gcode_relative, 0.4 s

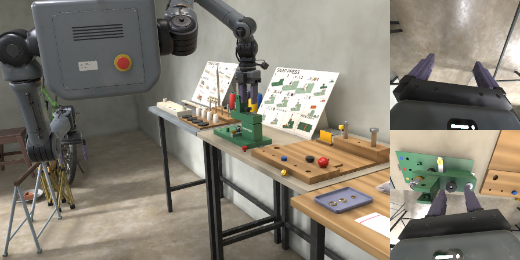R 254 -536 984, 0 0 -100, -87 -50 0, 44. L 469 220 760, 0 0 -100, 0 100 0, 94. Base. Camera -1126 -71 1268, 95 -16 -26, -19 -98 -7

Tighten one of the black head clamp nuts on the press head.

T1 G91 G1 X3.9 Y1.3 Z-6.4 A0.0 B0.2 C47.6 S43.8
